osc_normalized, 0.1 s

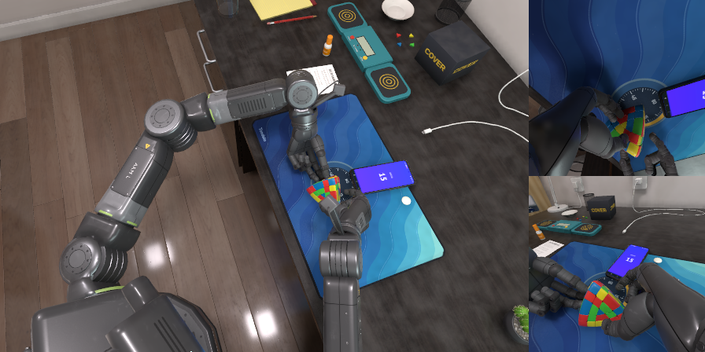R 686 206 50, -7 65 -75, 99 10 0, 35, tips 15 12 124, 15 81 126, 6 43 74, -10 40 66, -21 39 60. L 680 276 49, 10 -92 -37, 13 -35 93, 27, tips 15 -27 124, 23 -69 126, 6 -70 126, -10 -40 66, -21 -39 59. Camera 414 0 801, 16 39 -91, 94 -33 2

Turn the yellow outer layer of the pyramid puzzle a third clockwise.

[-0.001, 0.002, 0.005, 0.000, 0.000, 0.000, 0.26, 0.000, 0.000, 0.000, 0.000, 0.000, 0.000, 0.000, 0.000, 0.000, 0.000, 0.000, 0.000, 0.000, 0.000, 0.000, 0.001, 0.004, 0.004, -0.005, 0.067, 0.029, 0.51, 0.000, 0.000, 0.000, 0.000, 0.000, 0.000, 0.000, 0.000, 0.000, 0.000, 0.000, 0.000, 0.000, 0.000, 0.000]
